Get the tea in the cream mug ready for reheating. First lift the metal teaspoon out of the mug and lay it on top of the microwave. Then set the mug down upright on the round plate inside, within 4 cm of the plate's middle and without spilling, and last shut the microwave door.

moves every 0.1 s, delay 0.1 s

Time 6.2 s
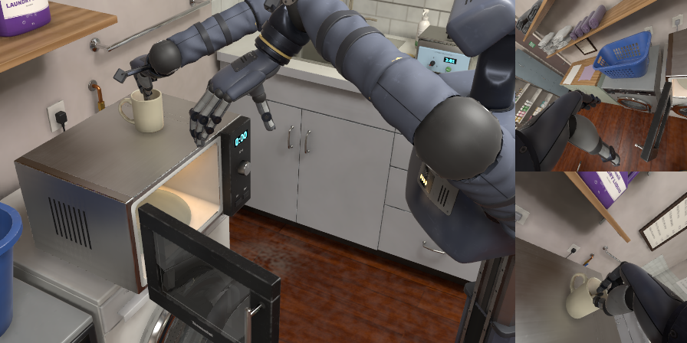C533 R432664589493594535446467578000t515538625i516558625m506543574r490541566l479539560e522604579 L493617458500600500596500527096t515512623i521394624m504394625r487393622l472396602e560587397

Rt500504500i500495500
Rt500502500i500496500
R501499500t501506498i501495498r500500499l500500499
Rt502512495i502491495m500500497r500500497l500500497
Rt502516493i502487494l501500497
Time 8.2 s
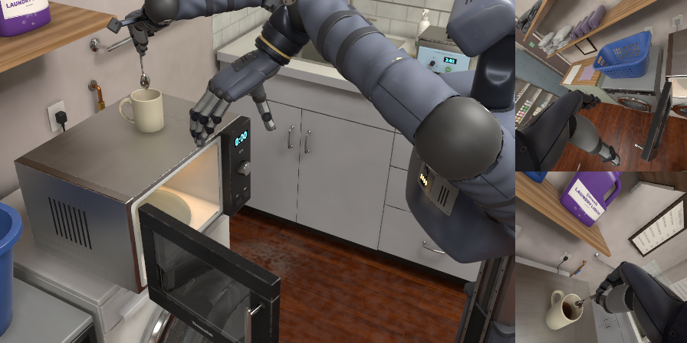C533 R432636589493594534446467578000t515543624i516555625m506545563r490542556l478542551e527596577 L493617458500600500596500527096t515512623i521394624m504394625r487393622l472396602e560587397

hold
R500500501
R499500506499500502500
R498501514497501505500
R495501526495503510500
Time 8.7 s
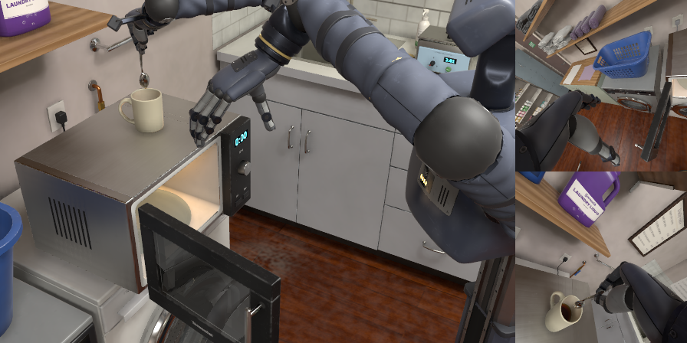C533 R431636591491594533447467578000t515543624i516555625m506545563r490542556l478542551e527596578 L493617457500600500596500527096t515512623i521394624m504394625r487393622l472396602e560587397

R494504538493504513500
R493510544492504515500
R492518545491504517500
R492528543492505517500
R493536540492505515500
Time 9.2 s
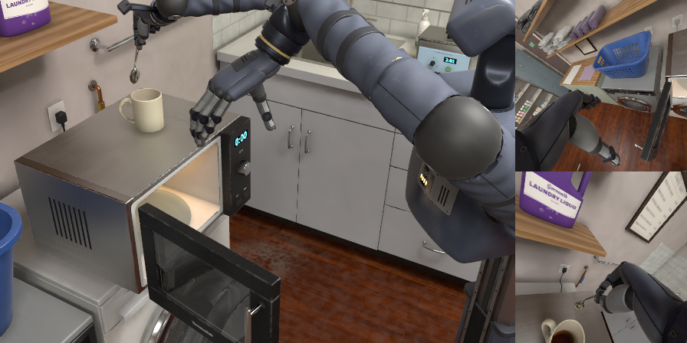C533 R426641612468592521462467586000t515543624i516555625m506545563r490542556l478542551e531603589 L493617458500600500596500527096t515512623i521394624m504394625r487393622l472396602e560587397

R496540535493504515500
R502541530493504515500
R512541522493503514500
R520539514494503512500
R524536507495503510500
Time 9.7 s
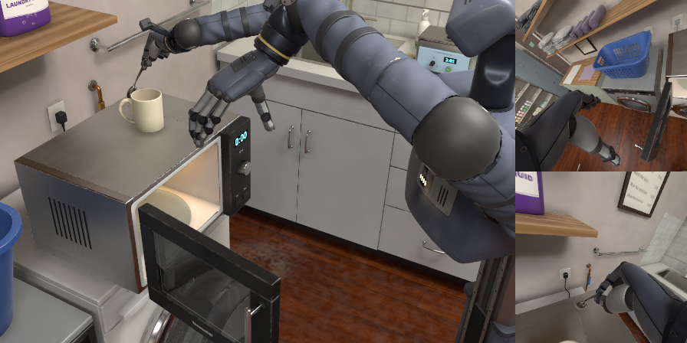C533 R427663627446584512477472593000t515543624i516555625m506545563r490542556l478542551e537617602 L493617458500600500596500527096t515512623i521394624m504394625r487393622l472396602e560587397

R523533503496502509500
R521532502497502507500
R518531502497501504500
R514530502
R511527502
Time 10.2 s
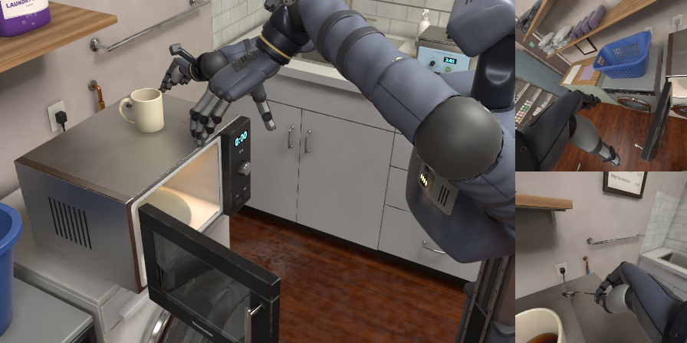C533 R438681629437577509483476596000t515543624i516555625m506545563r490542556l478542551e549631612 L493617458500600500596500527096t515512623i521394624m504394625r487393622l472396602e560587397

R508522501500500500500
R505517501
R503511500
R501506500500500500500t501510497i502490497r500501499
R501501500t500503499i500497499r500501500
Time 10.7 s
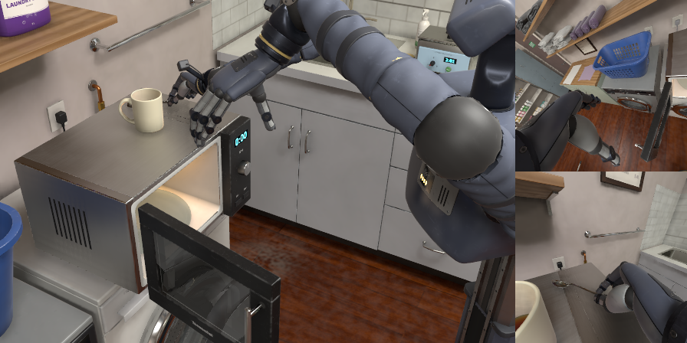C533 R441691630436577508483476596000t515543624i516555625m506545563r490542556l478542551e551635613 L493617458500600500596500527096t515512623i521394624m504394625r487393622l472396602e560587397

R500497500t500499500i500501500r500499500
Rt500498500i500502500r500499500
R500498499t500497500i499503500
Rt500496500i499504500
Rt500491500i499508500m500498503r500499502l501498502
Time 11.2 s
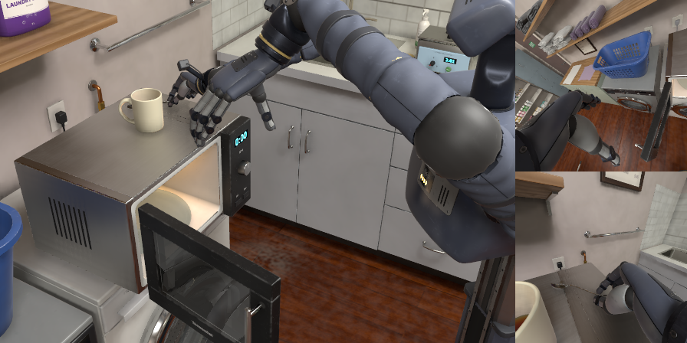C533 R441690630436577508484476596000t515539624i516558625m506545563r490542556l478542551e551635613 L493617458500600500596500527096t515512623i521394624m504394625r487393622l472396602e560587397

Rt500492500m500497505r500499506l500499503
Rt500494500i499503500m500499507r500499505l500498505
Rl500499504
R500496500m500500503r500501504
R500488500499499501500m500500502l501500502
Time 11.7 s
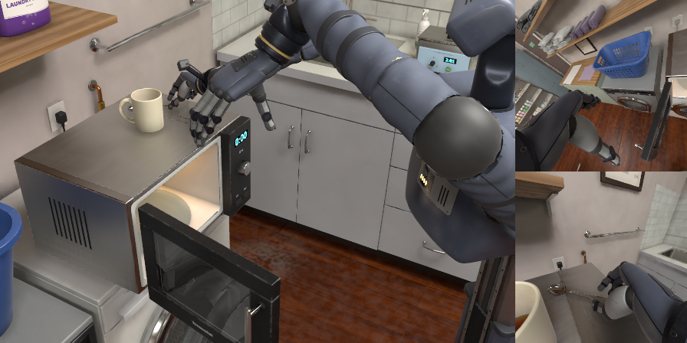C533 R441690630436577508483476596008t515530624i515564625m506543570r490540562l478540556e551635613 L493617458500600500596500527096t515512623i521394624m504394625r487393622l472396602e560587397

R501479501497496503500t500492500i500508500m500500502r500500502
R502473502494492505500t500483500i500516500m500500502r500500502l500500502
R502476503492489507500t500477500i500523500m500501502r500499501
R502486504491487508500t500474500i500525500
R502494504490487509500t501478500i500524499m500501501e520528501
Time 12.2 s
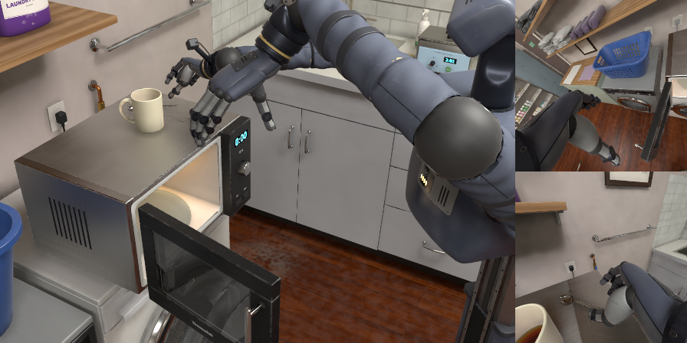C533 R441679630430571492473484595039t515510625i515585626m507543573r490540566l478539559e561648616 L494617458500600500596500527096t515512623i521394624m504394625r487393622l472396602e560587397

R502498503489487510500t501484499i501516498
R502499502490486509500t500490498i500508498
R503498501490486509500
R505495499490486509500
R506491497490487509500
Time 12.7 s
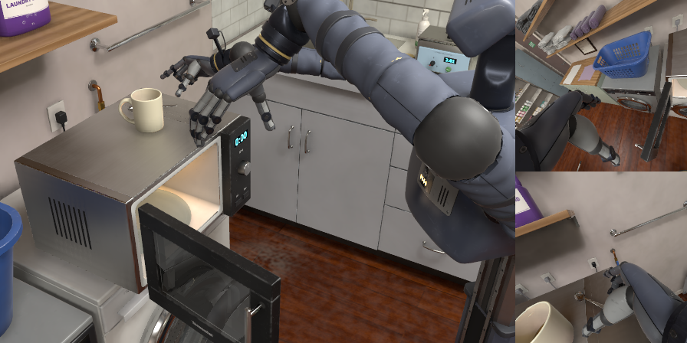C533 R442677630426555461451496587070t515488623i515603625m507544574r490540566l478540559e569658617 L493617458500600500596500527096t515512623i521394624m504394625r487393622l472396602e560587397

R506489495490487509500
R505490495489487509500
R504492495489486509500
R502496497490486509500
R500499499490486510500
